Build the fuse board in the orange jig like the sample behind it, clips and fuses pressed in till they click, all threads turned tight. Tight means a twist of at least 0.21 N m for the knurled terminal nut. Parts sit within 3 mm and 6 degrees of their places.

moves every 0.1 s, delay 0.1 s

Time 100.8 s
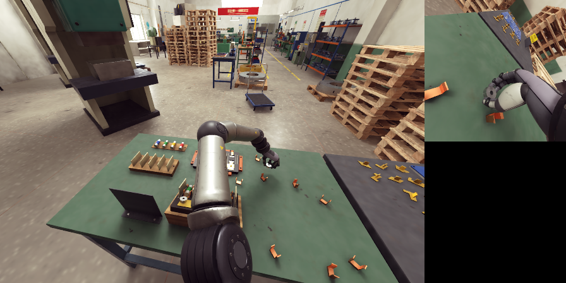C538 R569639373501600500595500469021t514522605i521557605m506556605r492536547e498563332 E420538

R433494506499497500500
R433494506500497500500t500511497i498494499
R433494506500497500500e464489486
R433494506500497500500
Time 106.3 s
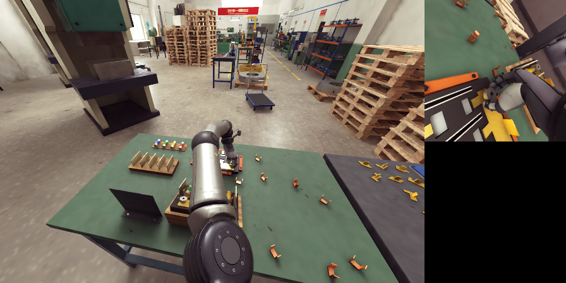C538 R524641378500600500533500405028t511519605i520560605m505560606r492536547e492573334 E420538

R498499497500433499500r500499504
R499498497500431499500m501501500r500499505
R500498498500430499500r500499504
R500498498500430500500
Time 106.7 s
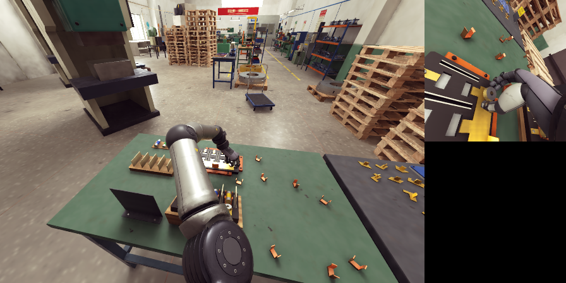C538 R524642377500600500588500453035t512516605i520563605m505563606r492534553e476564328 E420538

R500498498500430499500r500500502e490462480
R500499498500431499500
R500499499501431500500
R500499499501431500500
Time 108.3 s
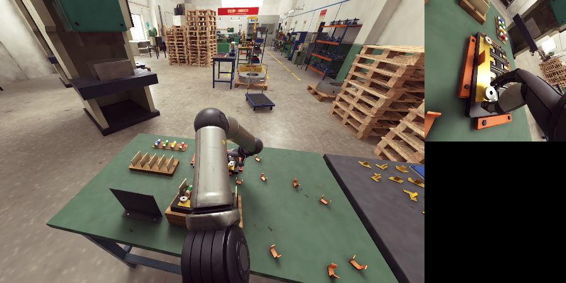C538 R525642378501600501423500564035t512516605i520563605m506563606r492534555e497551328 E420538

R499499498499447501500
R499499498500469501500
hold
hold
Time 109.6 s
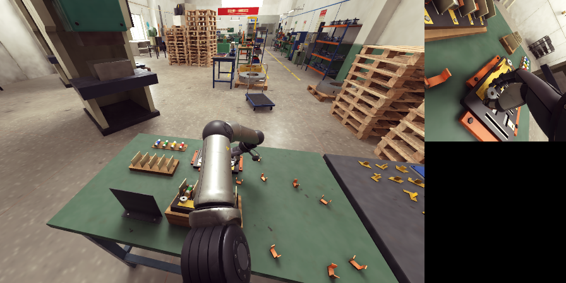C538 R525642377500600500401500512023t513523605i521558606m506560605r492534555e502563332 E420538

Rt501509497i499493498m500492498r500500498
Rt501513496i499491498m499491498
Rr500500497
R500499499500507500500
R500499500500526500500r500500498
R500499500500547500500r500500498e485477493
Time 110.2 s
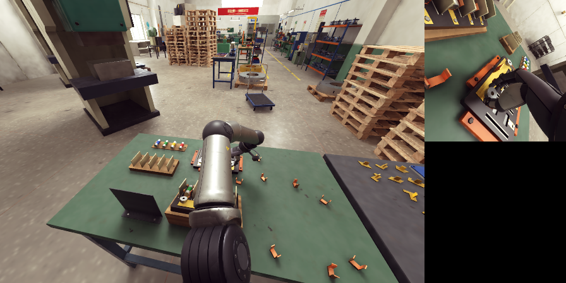C538 R524642377500600500401500514021t513524604i520557605m505558605r492534552e502562332 E420538

R500499499500561500500
R500499499500567500500r500500498
R500499499500569500500
R500499498500569500500r500500498e472470483
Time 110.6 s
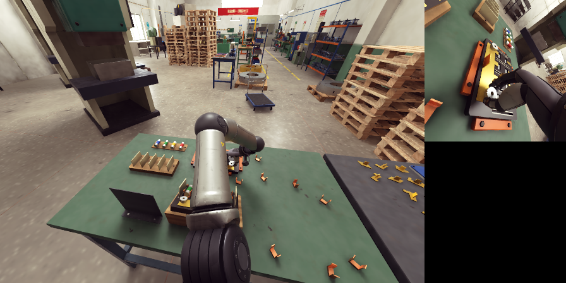C538 R524642378500600500426499567021t513524604i520557605m505558605r492534550e496554330 E420538

R500499498500569500500
R500499498499568500500
R500499498499568500500t500513496r500501499
R500499497499568499500
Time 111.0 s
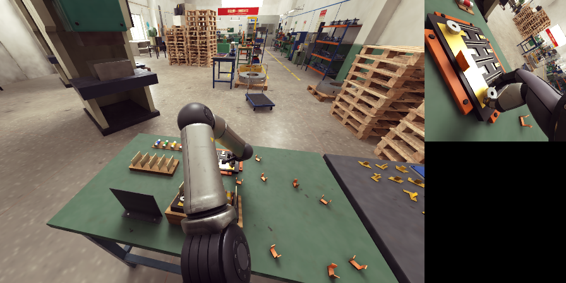C538 R524642378499600501495499600021t513523604i520556605m505557605r492534548e486545324 E420538

R501499497500569499500
R501499497500569499500
R501499497500569500500r499501499
R500499497499569500500
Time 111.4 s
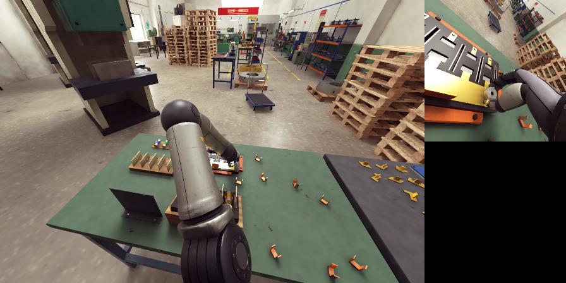C538 R524642378500600501567499574021t512523604i520556605m505557606r492535548e479542320 E420538

R500499497499569500500e507519514
R500499497499568500500
R500499497499568500500
R500499497500568500500e523535522
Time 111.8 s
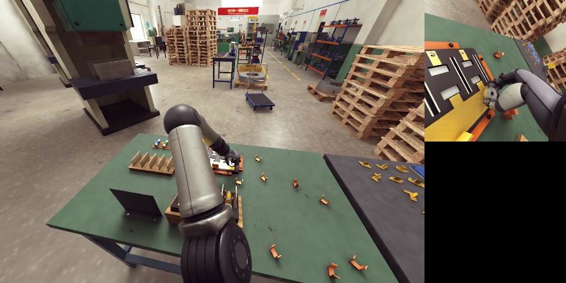C538 R524642378500600501600500504021t512523604i520556605m505557605r491536547e480547323 E420538

R499499497500569501500
R499499497500569501500
R499499497499568501500
R499499497499561501500
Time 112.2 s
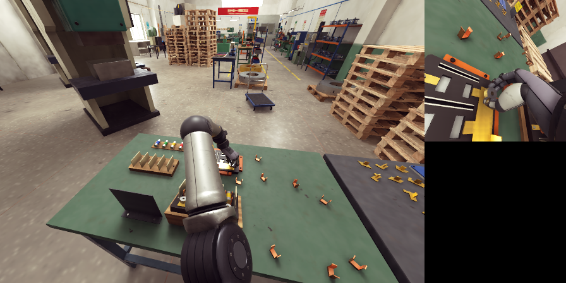C538 R524642378500600501573501432021t512523604i520556605m505557605r491536547e488559330 E420538

R499499497499542500500
hold
hold
hold
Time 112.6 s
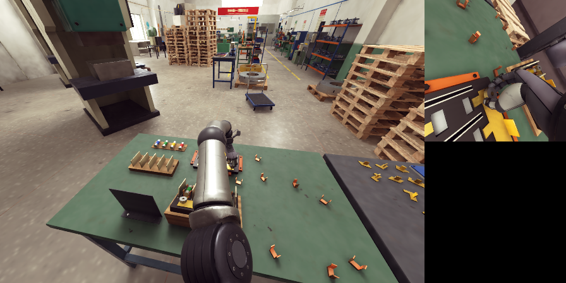C538 R524642378500600500527500404021t512523604i520556605m505557605r491536547e498569333 E420538

R498499498
hold
Rt500512497i499495499m500495498
Rt500506499i500498499m500498499
R498498498t500499500i500501500m500501500
Rt500498500i500502500m500502500
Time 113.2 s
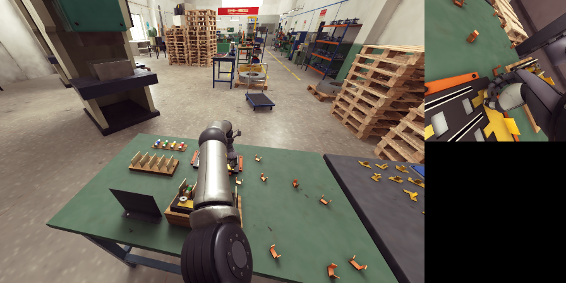C538 R524642378500600500525500403022t512522604i520556605m505557605r491536547e498570334 E420538

R499497498t500497500i500503500m500503500
R500498499500484500500t499497500i500504500m500504500
R500500499500463500500t500495500i500505500m500504500r500499503e479477493
R499500498500443500500t500496500r500499504
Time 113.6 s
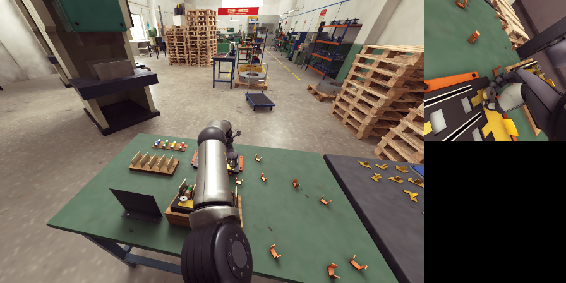C538 R524642378500600500533500406030t513519605i520560605m505561605r491536547e498569334 E420538

R498499498500434500500r500499504
R499498497500431500500r501499505
R499498498500431499500e470461479
R500499498500431499500r500500503
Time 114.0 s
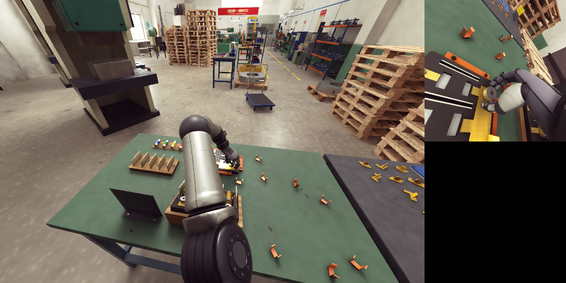C538 R524642378500600500588500452035t513516605i520563605m505563605r492534553e486557329 E420538

R500499498500431500500r500500502
R500499498500431500500
R499499498500431500500
R499499499500431500500
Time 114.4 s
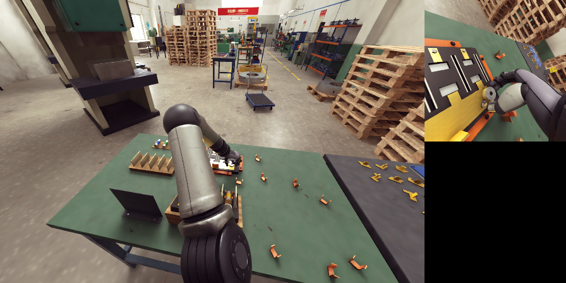C538 R524642377500600500596500529035t513515605i520563605m505563605r492534555e479546322 E420538

R499499499500431500500
R499499499501431501500e512500504
R499500499501431501500
R499500498500431501500
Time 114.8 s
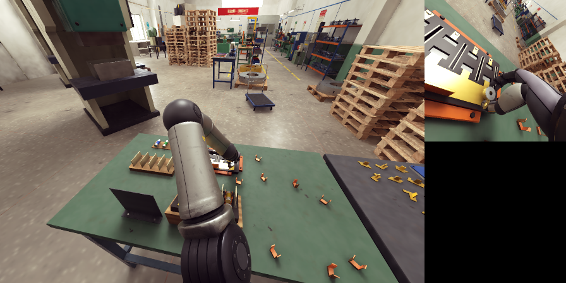C538 R525642378501600500547499588035t513515605i520563605m505563605r492534555e481542321 E420538

R498500498500431501500
R499499499500431501500
R499499499500431501500
R500499499500431500500
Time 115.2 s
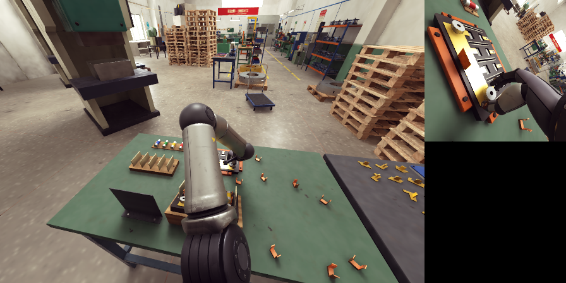C538 R524642378500600500470500595035t513515605i520563605m505563605r492534555e488546325 E420538

R500499498500431500500
R499499498500431500500
R499499498500432500500e529533512
R499499498499448500500
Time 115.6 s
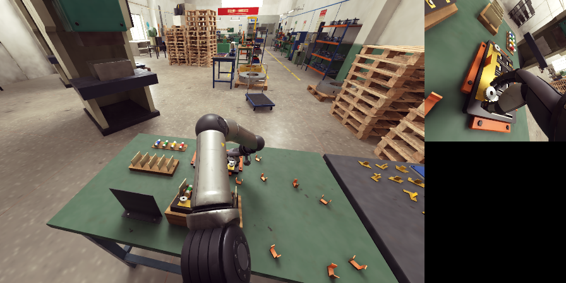C538 R524642378501600501411500545035t513515605i520563605m505563605r492534555e497556331 E420538

R500499499499469501500
hold
R499499499
hold
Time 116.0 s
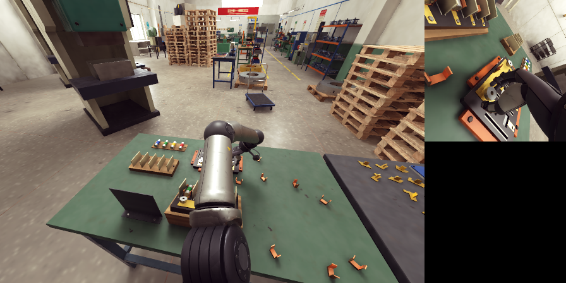C538 R525642377500600500400500509035t513515605i520563605m505563605r492534555e503563332 E420538

hold
hold
hold
R498499499
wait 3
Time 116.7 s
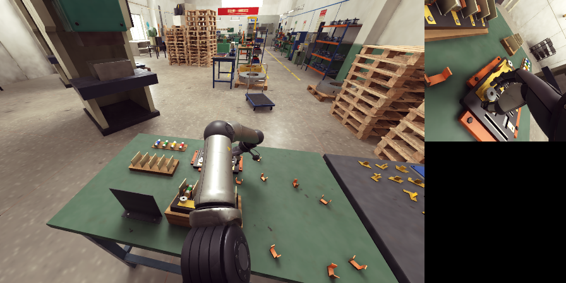C538 R524642377500600500400500509035t513515605i520563605m505563605r492534555e503563332 E420538

Rt500502500i500498500m500498500
Rt500505500i500495500m500495500
Rt500505500i500495500m500495500
Rt500505500i500495500m500495500
Rt500504500i500495500m500495500
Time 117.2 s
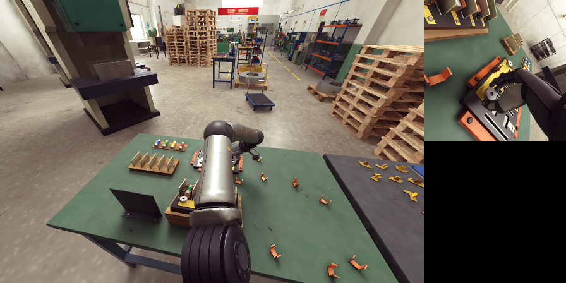C538 R524642377500600500400500509026t513520605i520559605m505558605r492534555e503563332 E420538

Rt500499500i500495500m500495500
Rt500501500i499499500m500499500
Rt500507498i499497499m500497498r500500499
R500500499t501514496i499495498m500495497r500500497
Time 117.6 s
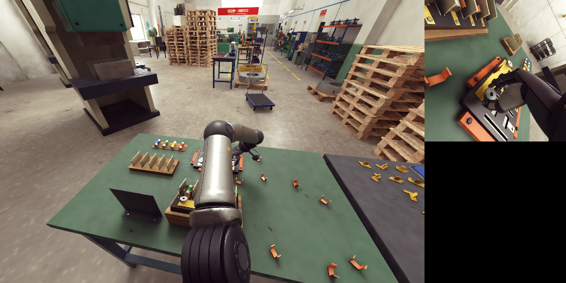C538 R524642377500600500400500509024t513520605i520556606m505556606r492534555e503563332 E420538

Rt501516496i499493498m500493497
hold
R499499499501516499500r500500498
R499499499501537499500r500500498
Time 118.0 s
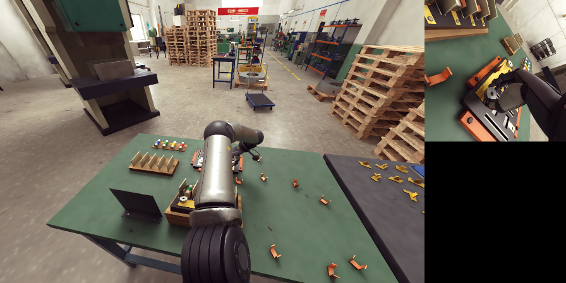C538 R524642377500600500400500510021t512522604i520556605m505556605r492534552e503563332 E420538

R499499499500556500500r500500498
R499499499500565500500
R499499499500568500500r500500498e476468486
R499499499500568500500
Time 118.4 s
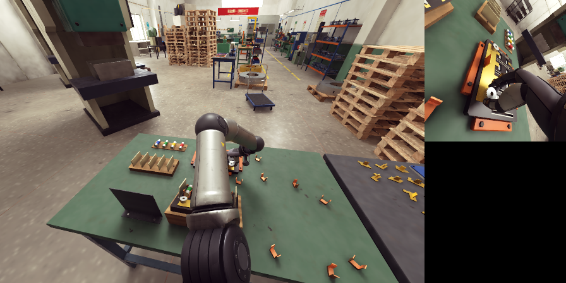C538 R524642378500600500424500565021t512522604i520556605m505556605r492534550e497556330 E420538

R499499498500568500500
R499499498500568500500t502514496r500501498
R499499498500569500500
R499499498500569500500
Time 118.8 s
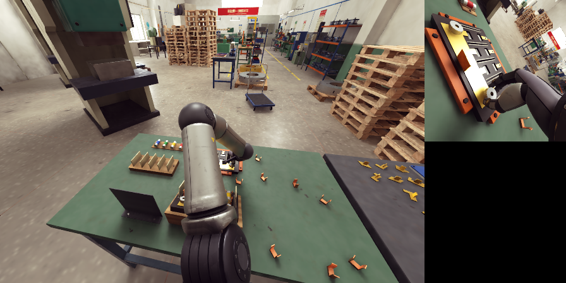C538 R524642378500600500492500600021t512522604i520555605m505556605r492535548e488546325 E420538

R499500498500568500500
R499499498500568500500r500501499
R499499498500568500500
R499499499499569500500
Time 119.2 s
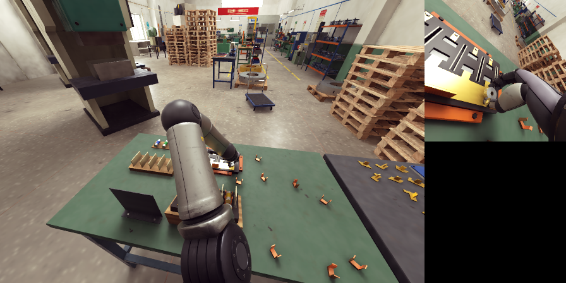C538 R524642378500600501565500576021t512523604i520556605m505556605r492536547e480542320 E420538

R499499499499569500500
R498499499499569500500e507522515
R498500498500568500500
R498500498500568500500
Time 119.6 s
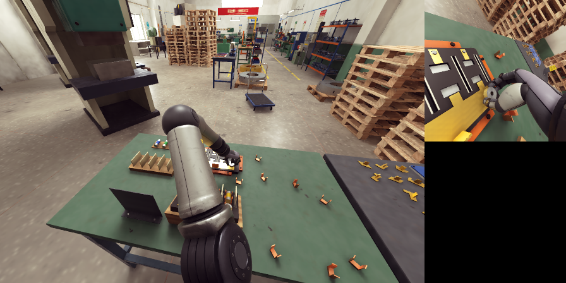C538 R524642378500600501600500507021t513523604i520556605m505557605r492536546e479546322 E420538

R499500499500568500500e526537523
R499499499499568501500
R499499499499568501500
R499499499500568501500
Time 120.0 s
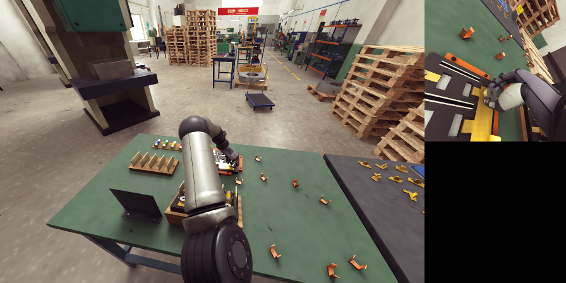C538 R524642378500600501576500435021t513523604i520556605m505557605r492536546e485557329 E420538

R499499498499553500500
R499499498499531500500
hold
R498499498500503500500
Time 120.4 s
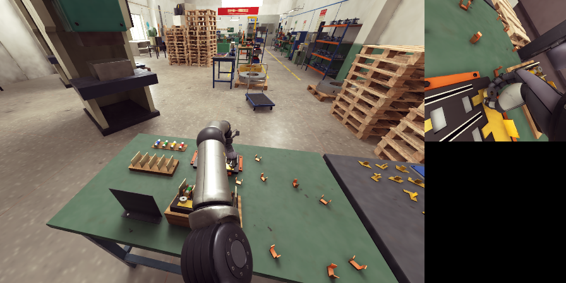C538 R524642378500600500530500405021t513523604i520556605m505556605r492536546e497569333 E420538

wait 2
Rt500508498i499494498m500495498
Rt500502500i500499500m500499500
R499498499t500499500i500501500m500501500
R499498499501496500500t500498500i500503500m500503500
R499499499501478500500t500497500i500503500m500504500
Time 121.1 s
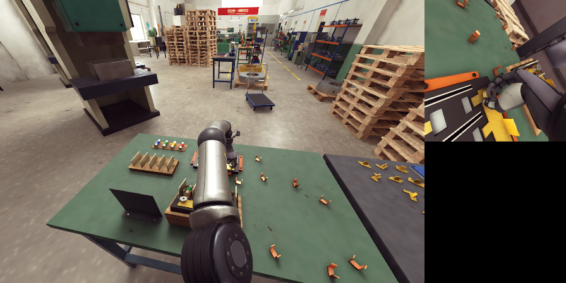C538 R524642378500600500528500404023t514522604i521558606m505557605r492536546e497570334 E420538

R499500498501457500500t500495500i500505500m500505500r500500501e472472492
R499500498500440500500t499496500i499504500r500499504
R499499497500433499500t499497500r500498505
R499498498500431499500t499498500r500498506e466460480
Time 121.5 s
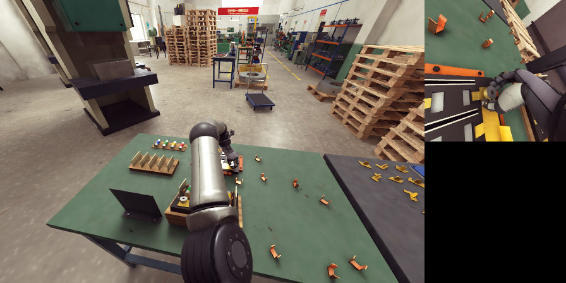C538 R524642378499600501561501421032t514517604i521563606m505562605r492536548e490562332 E420538

R500498498500431499500t499499500r500499505
R500498498500431500500
R500499498500431500500r500500502
R499499498500431500500
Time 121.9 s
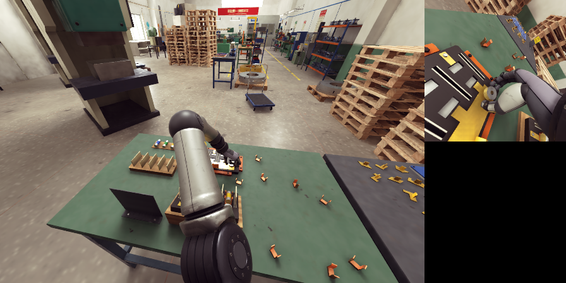C538 R524642378500600500599500488035t513516604i520564606m505563605r492534554e480550325 E420538

R499499498500431499500
R499499499500432500500
R499499499500432500500e512494500
R499499499501432501500
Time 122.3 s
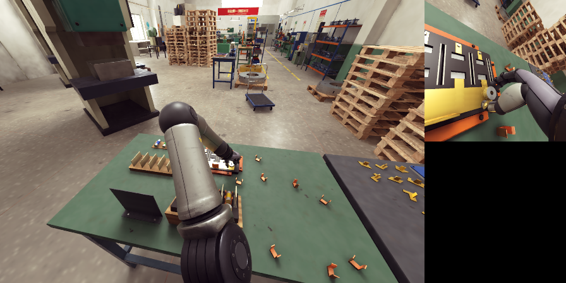C538 R524642377501600499578500562035t513516604i520564606m505563605r492534555e478543320 E420538

R499500498500431501500
R499500498500431501500
R499499499500431501500
R500499499500431501500
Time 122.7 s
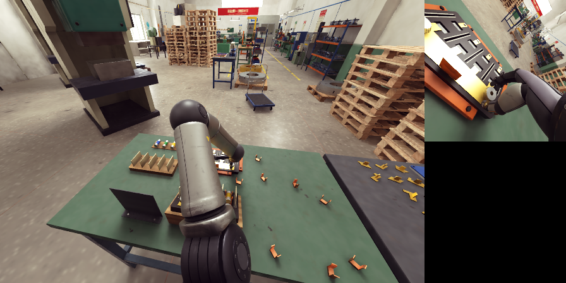C538 R524642378501600500511500599035t513516604i520564606m505563605r492534555e485543323 E420538

R499500499500431501500
R499500498500432500500
R499500498500432500500
R500499498500432500500
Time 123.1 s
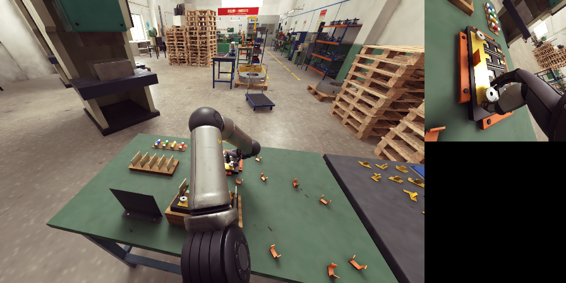C538 R524642378500600500437500577035t513516604i520564606m505563605r492534555e494551328 E420538

R500499498500435501500
R500499498499454501500
R499499499500475500500
hold
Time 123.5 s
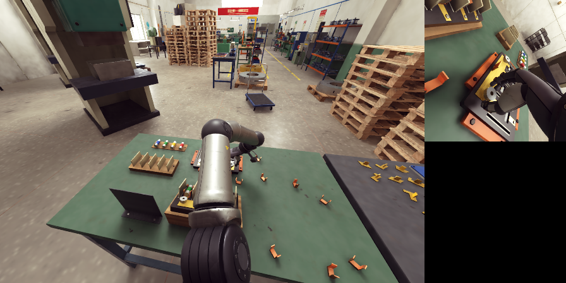C538 R524642377500600500401500516035t513516604i520564606m505563605r492534555e502562332 E420538

hold
R499499499500500500500
hold
hold
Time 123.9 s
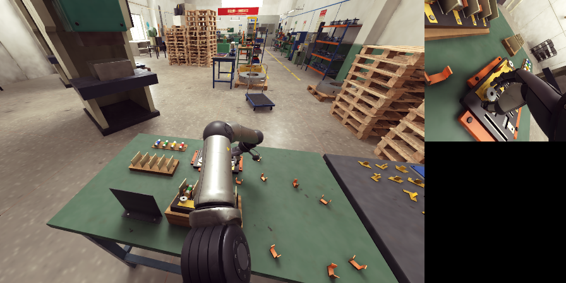C538 R524642378500600500400500508035t513516604i520564606m505563605r492534555e502563333 E420538

Rt500505500i500494500m500495500
hold
Ri500494500m500495500
Rt500504500i500494500m500495500
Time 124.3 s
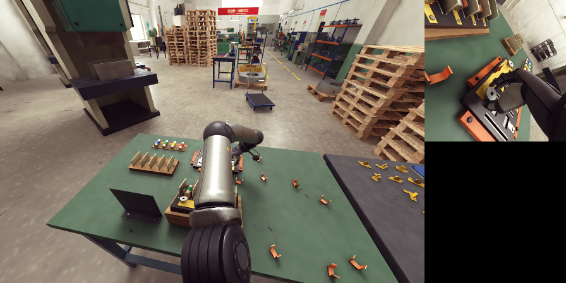C538 R524642378500600500400500508026t513520604i520559606m505559605r492534555e502563333 E420538

Rt500504500i500494500m500495500
Rt499500500i500498500m500499500
Rt500505499i499497499m500497499
Rt501511497i499494498m500495497r500500498
Rt501514496i499493497m500493497
Rr500500497
R499499499500512500500t501514497i499491498m500492498e500492498
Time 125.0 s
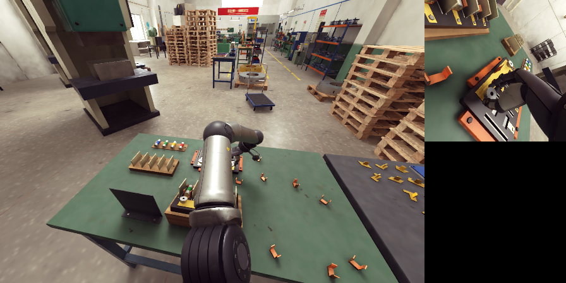C538 R524642378500600500400500508021t513522604i520555605m505556605r492534554e502563332 E420538

R499499499500532500500t501514496r500500498
R499499499500552500500r500500498
R499499498500564500500i498492498r500500498
R499499498500568500500e476466486
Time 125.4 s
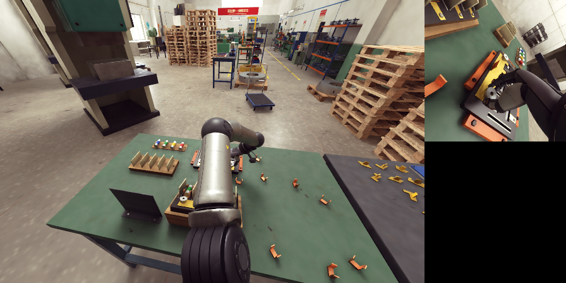C538 R524642378500600500406500535020t513522604i521555606m506556606r492534551e500559331 E420538

R499499498500569500500r500500498
R499499498500568500500
R500499498500568500500
R500499498500568500500t503515496r500501499
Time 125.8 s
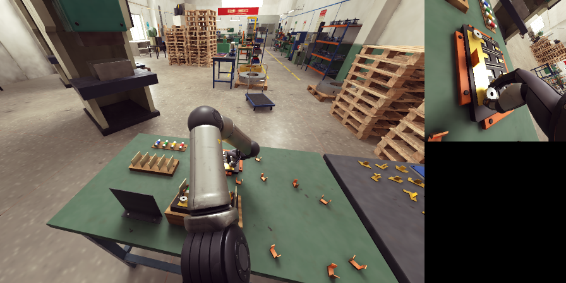C538 R524642378500600500459499591021t512522604i520554606m506556606r492534549e492548327 E420538

R499499498500568500500
R499499498500568500500
R499499497499569500500
R499499498499569500500r500501499
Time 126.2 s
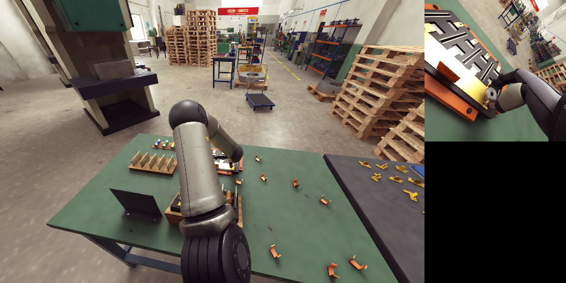C538 R524642378500600501535499594021t512522604i520555606m506556606r492535548e482543321 E420538

R498499498499569500500
R498499498500568500500
R498499498500568500500e503521513
R498499499500568500500
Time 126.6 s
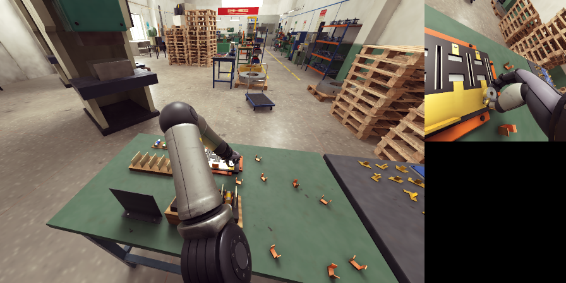C538 R524642377500600500591500541021t513523604i520555606m506556606r492535547e478544321 E420538

R498499499500568500500
R498499500500568500500
R498500500500569501500e533540524
R499499500500569501500
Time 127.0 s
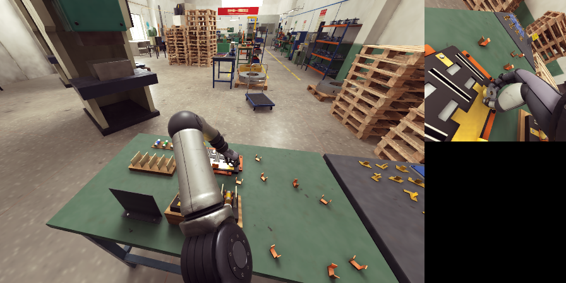C538 R524642377501600501594500465021t514523604i520556606m506556606r492536547e481553326 E420538

R499499500500569501500
R500499500499556500500t500513497i498489497m499492497r500501500
R499499500500535500500
hold
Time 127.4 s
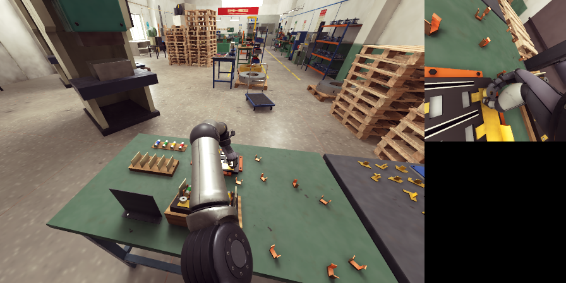C538 R523643377500600500543500409020t515523604i520556606m505556606r492536547e493567333 E420538

hold
hold
Rt498514496i499491497m500495498
Rt498511497i499493498m500496498
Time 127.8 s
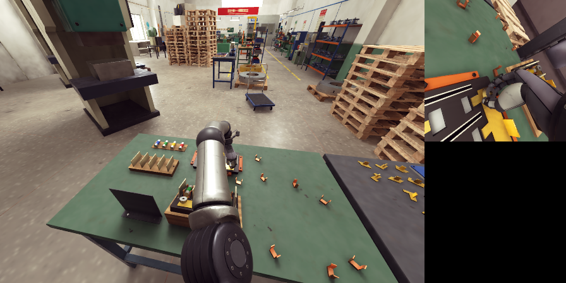C538 R523643377500600500529500404020t515522605i520556606m505554605r492536547e496569334 E420538

Rt500504499i499498499m500499499
R499498500t500499500i499501500m500501500
Rt500498500i499502500m500502500
R500498500500496500500t499497500i500503500m500503500
R501499500501478500500t500496500i500503500m500504500
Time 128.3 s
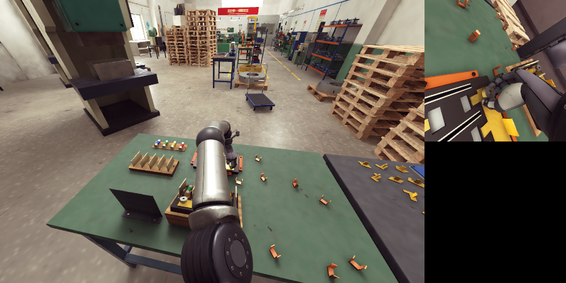C538 R523642378500600500530500404025t515520605i520559606m505556605r492536547e496569334 E420538

R501500500501457500500t499495500i500506499m500506500r500498504
R500500498500440500500t498496500i499504499r500499504e463464487
R499499498500433499500t498498500r500499504
R499498498500432499500i499500500r500499504
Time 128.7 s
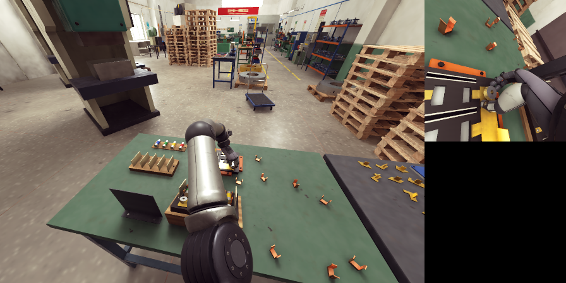C538 R524643378500600500570500428035t514515605i520564605m505562605r492535551e489563332 E420538

R500498498500432499500t499500500i500499500r500499504
R501499498500432500500e481466479
R500499498500432500500
R500499498500432500500r500500501
